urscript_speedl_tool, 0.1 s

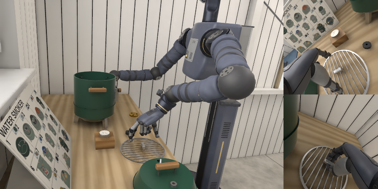R -273 474 1249, -10 97 -21, -99 -10 0, 7, tips 15 37 124, 24 60 125, 6 59 125, -10 42 56, -22 41 51. L 48 435 797, 0 100 0, 95 0 31, 96, tips 15 12 123, 24 -104 125, 6 -106 125, -10 -40 65, -22 -39 59. Base. Camera 1251, 3 30 95, 100 -8 0

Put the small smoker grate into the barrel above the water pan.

speedl(in_tool([0.015, 0.008, -0.064, 0.00, 0.00, 0.00]), a=5) # right
rq_move(255) # right
set_thumb([0.000, 0.000, 0.000]) # right
set_index([0.000, 0.000, 0.000]) # right
set_middle([0.000, 0.000, 0.000]) # right
set_ring([0.000, 0.000, 0.000]) # right
set_little([0.000, 0.000, 0.000]) # right
speedl(in_tool([0.000, 0.000, 0.000, 0.00, 0.00, 0.00]), a=5) # left
rq_move(0) # left
set_thumb([-0.001, -0.048, 0.003]) # left
set_index([0.000, 0.050, 0.001]) # left
set_middle([0.000, 0.041, 0.000]) # left
set_ring([0.000, 0.000, 0.000]) # left
set_little([0.000, 0.000, 0.000]) # left
set_base([0.000, 0.000, 0.00])
